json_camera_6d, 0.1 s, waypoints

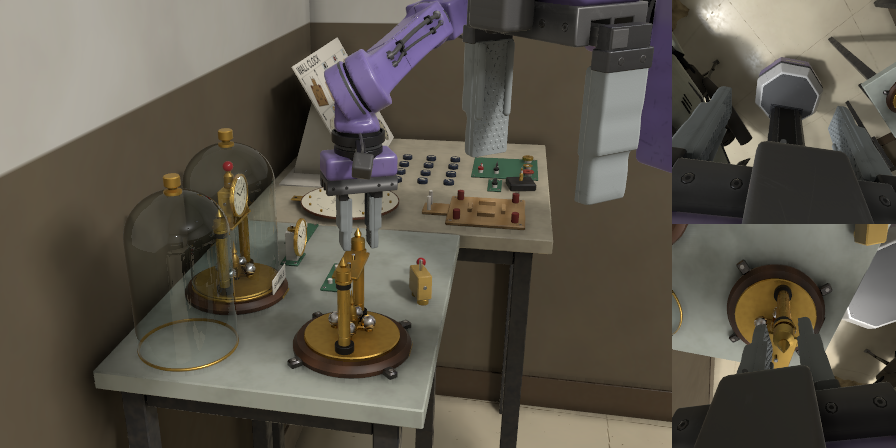R 31 19 1045, 1 93 37, 98 -9 20, 27. L 124 -42 464, 2 93 37, -44 -33 84, 94. Base. Camera 551, -2 -93 -37
{"right": {"position": [0.031, 0.019, 1.045], "rotation": [-0.216, -0.362, 0.907, 0.976, -0.094, 0.195], "gripper": 0.027}, "left": {"position": [0.124, -0.042, 0.464], "rotation": [-0.897, 0.179, -0.403, -0.441, -0.327, 0.836], "gripper": 0.094}, "base": [0.000, 0.000, 0.000]}

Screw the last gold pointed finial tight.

{"right": {"position": [0.031, 0.019, 1.045], "rotation": [-0.723, -0.247, 0.646, 0.691, -0.278, 0.667], "gripper": 0.027}, "left": {"position": [0.124, -0.042, 0.464], "rotation": [-0.897, 0.179, -0.403, -0.441, -0.326, 0.836], "gripper": 0.094}, "base": [0.000, 0.000, 0.000]}
